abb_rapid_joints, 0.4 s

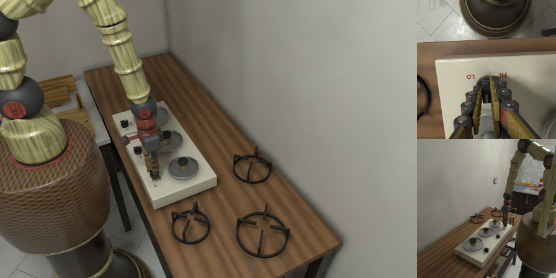R joints 3 4 51 115 1 10 -14, 366 -15 129, 0 0 -100, -19 98 0, 11. Torso joints 410. Base. Camera 339 -890 1008, 20 73 -66, 96 -27 -1
MoveAbsJ [2.7,4.0,51.0,115.4,0.6,9.6,-14.5], vmax, fine, tool0;
g_MoveTo 10.9;
Set_torso [409.7];
Set_base [0.0,0.0,0.0];

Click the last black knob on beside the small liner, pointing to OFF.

MoveAbsJ [2.9,3.8,51.7,116.0,0.7,8.4,-14.7], vmax, fine, tool0;
g_MoveTo 0.4;
Set_base [-0.1,0.0,0.0];
